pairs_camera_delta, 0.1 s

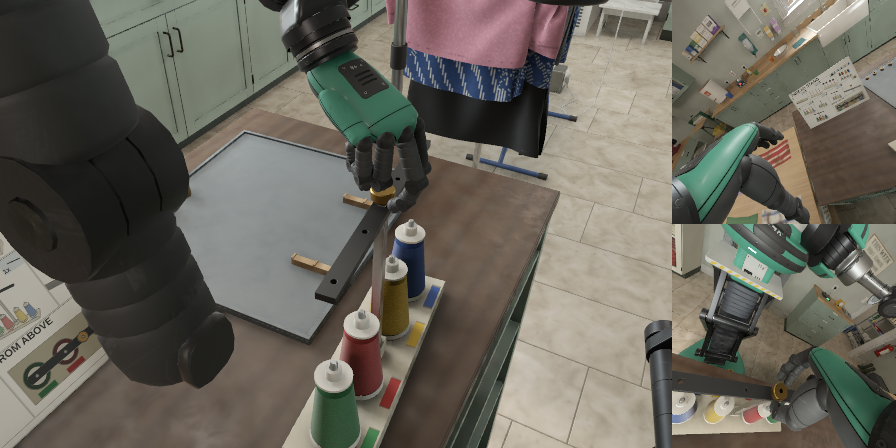R 48 -37 595, 3 79 61, 71 41 -58, 31, tips 15 24 124, 23 70 125, 6 70 125, -10 40 66, -21 39 60. L -80 -1 95, 0 79 61, 94 20 -27, 96, tips 15 12 123, 21 -106 124, 4 -106 125, -13 -107 122, -28 -104 102. Base. Camera 621, -1 -79 -62

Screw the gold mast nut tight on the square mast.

R: position x=+1 y=+0 z=+2 rotation rx=+0.9 ry=-0.1 rz=+0.0 grip=+1 thumb thumb_x=+0 thumb_y=+0 thumb_z=+0 index index_x=+0 index_y=+0 index_z=+0 ring ring_x=+0 ring_y=+0 ring_z=+0 little little_x=+0 little_y=+0 little_z=+0 | L: position x=+1 y=-1 z=+1 | base forward=+0 left=+0 turn_left=+0.0
